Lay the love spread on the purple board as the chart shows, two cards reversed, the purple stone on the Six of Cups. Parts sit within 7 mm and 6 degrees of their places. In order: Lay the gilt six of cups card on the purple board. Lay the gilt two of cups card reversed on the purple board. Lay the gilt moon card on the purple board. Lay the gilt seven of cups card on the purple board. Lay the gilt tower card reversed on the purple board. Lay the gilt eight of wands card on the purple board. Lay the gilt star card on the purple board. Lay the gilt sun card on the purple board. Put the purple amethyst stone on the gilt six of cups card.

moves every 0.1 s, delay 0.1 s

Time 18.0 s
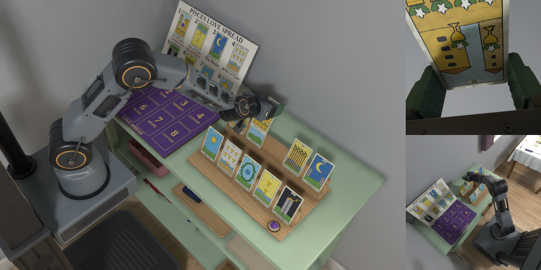C550 R553727480565549558432503574070e458646432

R461510541493500508500
R461511540493500508500
R460512540493500508500
R460513539493500508500
R460514539493499508500
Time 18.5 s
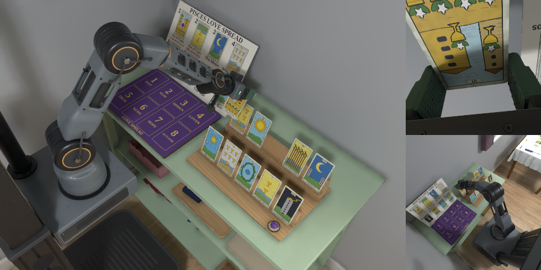C550 R533732501557565550432503574070e450644442

R460515539493499508500
R459517539493500508500
R459518537493500509500
R459518537493499509500
R458519536493499509500
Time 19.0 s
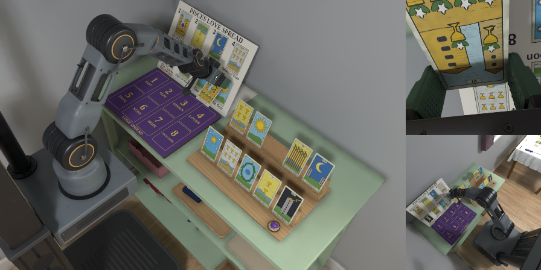C550 R512740521546579541432503573070e444647454

R458519536494500508500
R459519535494500508500
R459519535494499508500
R458520534493499508500
R457520533493500508500
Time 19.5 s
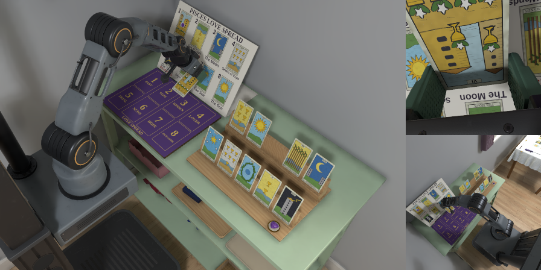C550 R492749538535588532431502572070e441652465

R457520533494500508500
R458520532494499508500
R458522531494499508500
R459524530494500508500
R464525526494500507500
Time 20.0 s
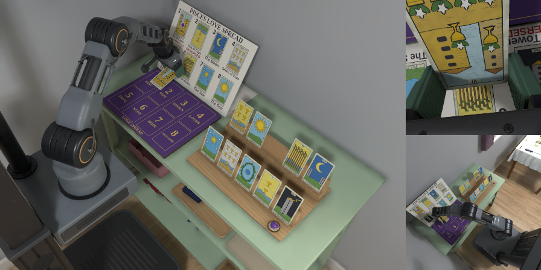C550 R468762556521596519430501572070e433668481

R470524521495500506500
R479520515497500505500
R486516510498500504500
R493512505
R497508502
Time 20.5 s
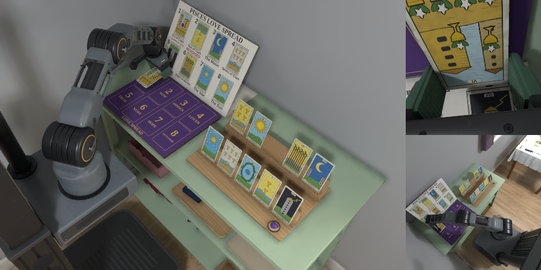C550 R455773565512599511431500572070e431681488

hold
hold
hold
hold
R501501499
R501503498
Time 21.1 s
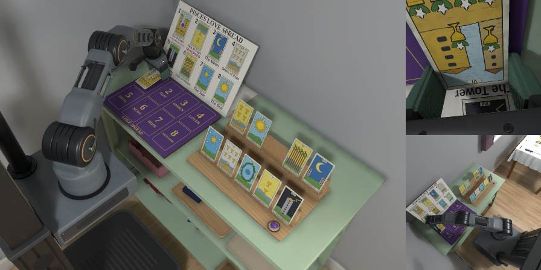C550 R455774565512599512431500572070e431682488

R501505497500499500500
R501506497
R501506497
R500504498500500500504
R500502499
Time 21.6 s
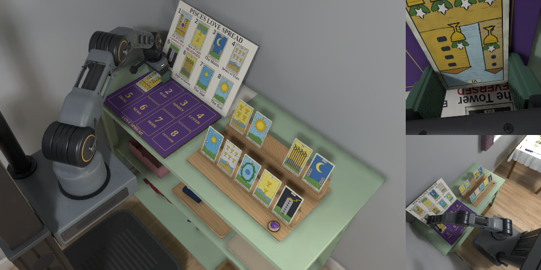C550 R455777564512599512430500571070e431682488

R500500499
R501496498500501501500
R502490496501503502500
R505484491502507505500
R509480485503511507500
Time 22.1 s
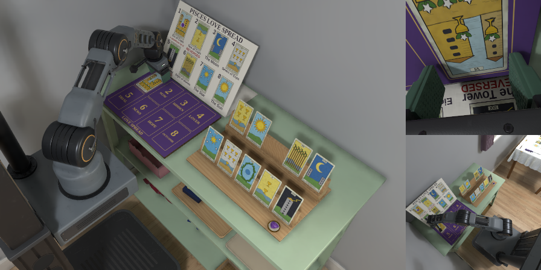C550 R456773562509599513434496575074e432678486

R513480479503514509500
R514482476504516510500
R515484474504516510500
R517485472504516510500
R518487471503517510500
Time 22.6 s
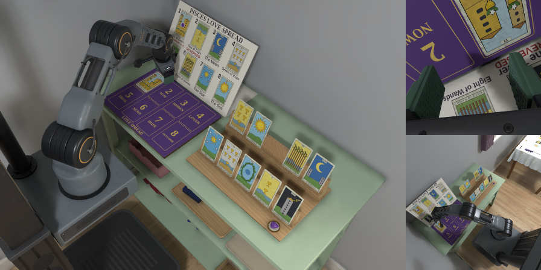C550 R464764549496598519459481589074e438664477

R518488471503517509500
R518488470504517509500
R519488470504517509500
R520489469504517509500
R519490469504517509500
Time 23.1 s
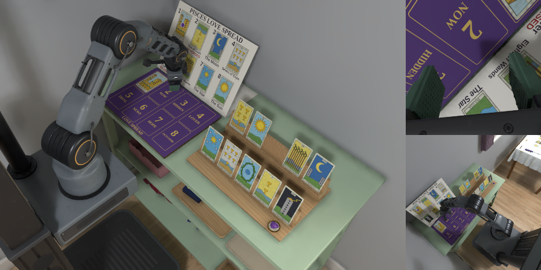C550 R473758535489595527490471595074e443656467

R519491469504517508500
R519491469504517508500
R519491469504517508500
R520491468504517508500
R520492468504517508500
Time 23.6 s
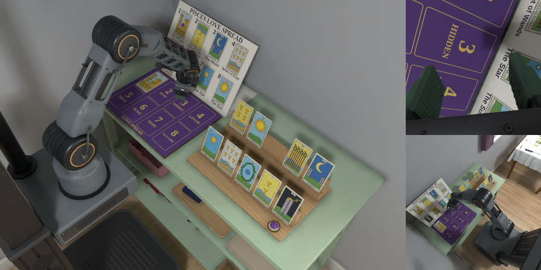C550 R484753517485590540528465589074e448648453

R519493468504517508500
R519493468505517507500
R520493468505517507500
R520494467506517507500
R520494467506518507500
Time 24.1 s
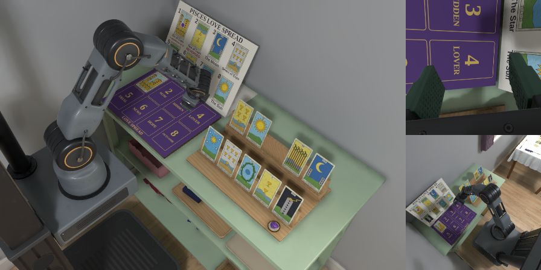C550 R494749500488584553559463572074e451645442

R520494467506518507500
R521494467506517506500
R521495467507517506500
R519495467507517506500
R519495466507517505500
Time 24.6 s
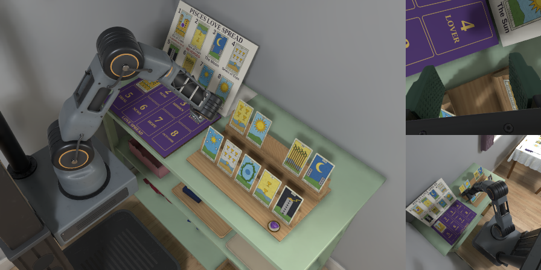C550 R505746482498576565582464545074e454643431

R520494466507517505500
R520495465508517505500
R520495465508517505500
R520496465508517504500
R520497466508517504500
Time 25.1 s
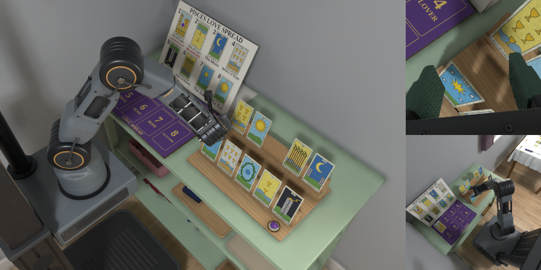C550 R515743464513566574594468512074e456643421

R521498466509517504500
R522498466509517504500
R523499465509517503500
R524500465509517503500
R526502467510517503500
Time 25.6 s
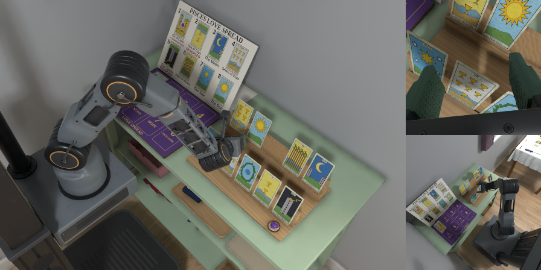C550 R527743445533555577594476477074e461646412

R527504468510517503500
R528506468510516503500
R528507468510516502500
R529510469511517502500
R529512472511516502500
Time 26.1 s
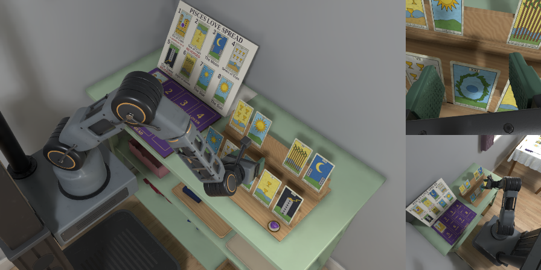C550 R540745430551544574585486449074e466652405

R529514475510515502500
R526514479509514502500
R519511485507510501500
R512508491504506501500
R506504496
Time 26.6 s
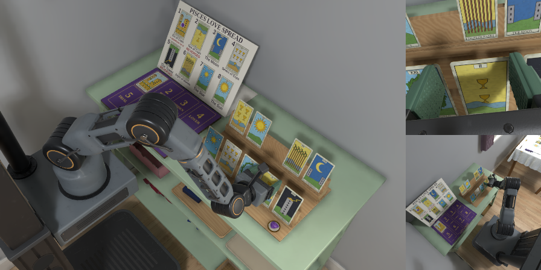C550 R553752419566535566571500429074e475664399

R502501499500501500500
hold
hold
R500502501500501501500
R502505502499501502500
R503506504499501503500
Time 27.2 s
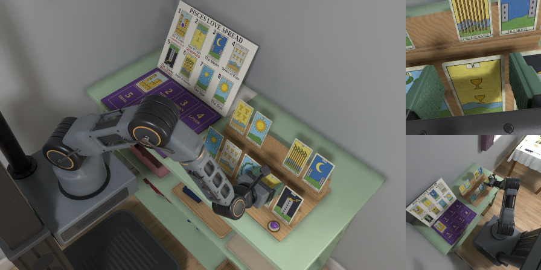C550 R554754419567536565569500428074e475665399

R504506504
R504505504500500502500
R504504504
R503502503
R502501502
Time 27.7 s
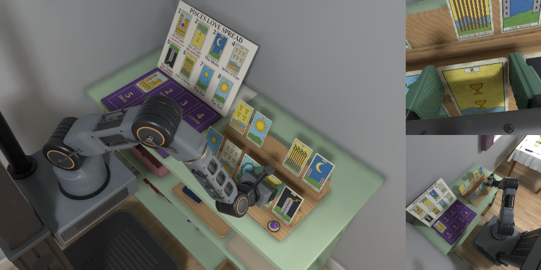C550 R556756421566538565569502428074e476666400

hold
hold
R500500500500500500495
hold
hold
hold
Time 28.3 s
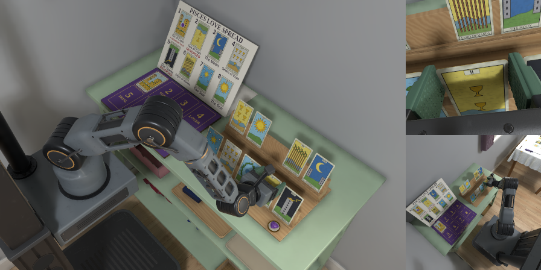C550 R556756421566538564569502428070e477666400

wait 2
R501495501
R502488502
R502476505499500500500
R501466507499498499500
R494463513497495498500
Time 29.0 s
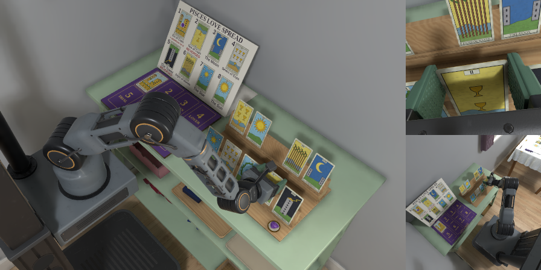C550 R557749422566539564569501428070e473660402

R485468518494491498500
R476475523492487497500
R470481527492484497500
R468486529491483497500
R468489530491483496500
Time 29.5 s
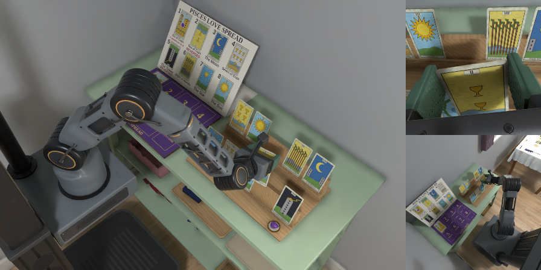C550 R547735433554544572582490444070e463648408

R468491531491483496500
R467493531491483496500
R467494531492483496500
R467496532492482496500
R468497532492483496500
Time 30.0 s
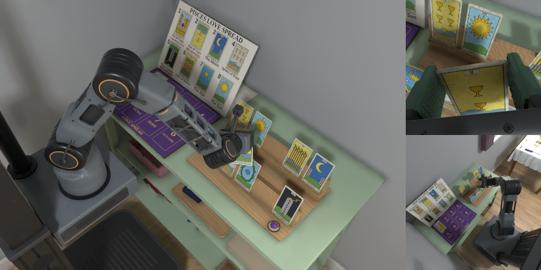C550 R529730449535552578594477474070e454641414

R469497532492483496500
R469498532493483496500
R470499531493482496500
R470500531493482495500
R470501530493482495500
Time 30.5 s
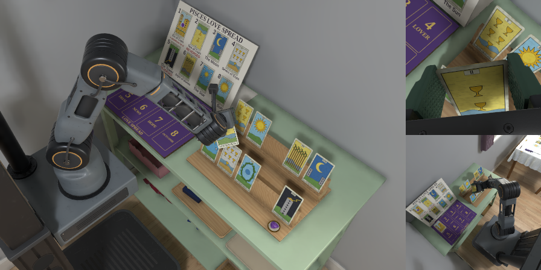C550 R513729466514561578594467508070e446637421

R471502529493483495500
R473502528493483496500
R473503527493483496500
R474504526494483495500
R475505525494482495500
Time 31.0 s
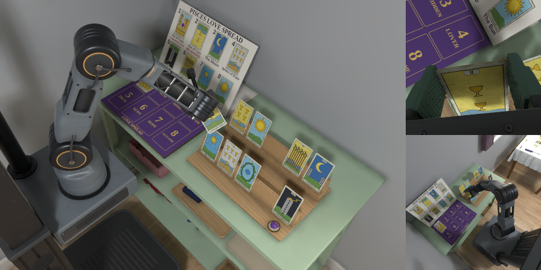C550 R498731481497571571583463541070e442636427

R476506524494482495500
R477507524494483495500
R477508523494483495500
R479510522494483494500
R481511521494483494500
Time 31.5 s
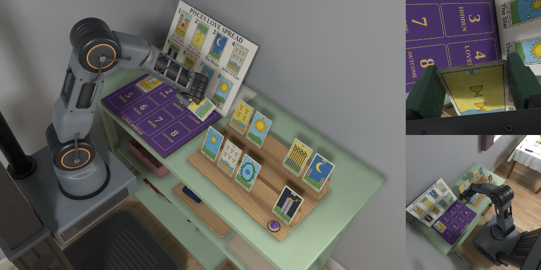C550 R486734494483579559561462569070e441637434

R481512520494483494500
R482513520494483494500
R484514520494483494500
R484516519494483495500
R485517519495483494500
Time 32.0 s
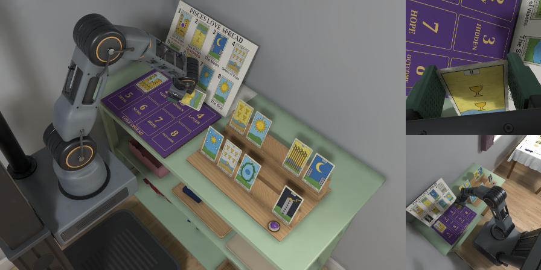C550 R477741504476587543532465588070e442640443

R486518519495483494500
R486518518495483494500
R486519518495483494500
R487519518495483494500
R487519518495483494500
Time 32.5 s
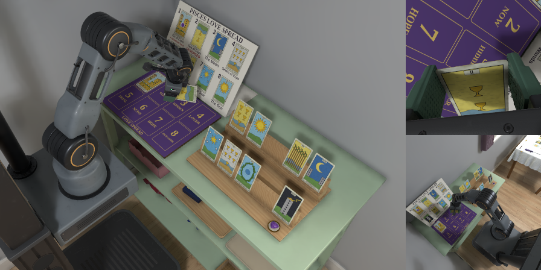C550 R469751514475593526499473596070e443646455

R487519517496482494500
R486519517496482493500
R487520517496483493500
R487520516495483494500
R488520515495483494500
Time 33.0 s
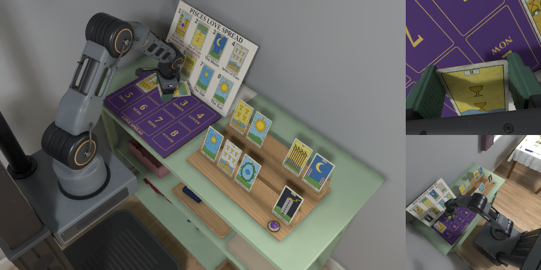C550 R462762523480597511465483592070e441654467

R489520515495483493500
R490521513496483493500
R492521511496484494500
R494520509496486495500
R495517507497489495500
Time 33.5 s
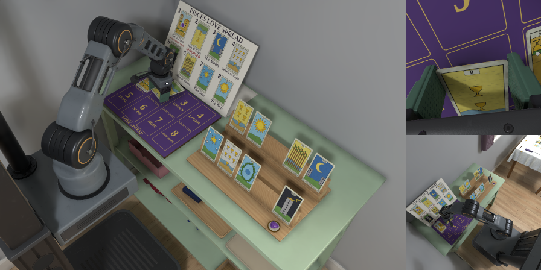C550 R457771530489599498440494579070e438662475

R497512504499493497500
R499507502500497499500
hold
hold
hold
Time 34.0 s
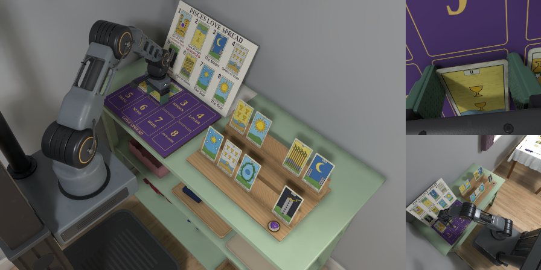C550 R456777532494600494431499572070e437667479

R500500500500500500504
hold
R502498499
R504493497501500499500
R512485493503501496500
R523477487505501493500
R534473481506501490500
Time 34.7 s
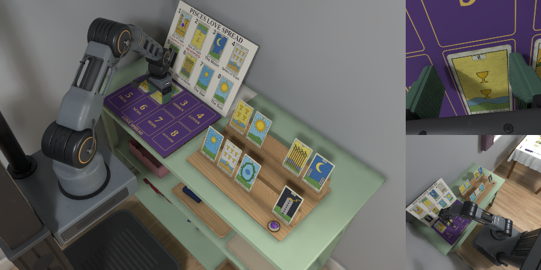C550 R461771529499600499431500573074e437661474

R542474476507501489500
R545478474507502488500
R546480473507502488500
R547482472507501488500
R547483472507501488500
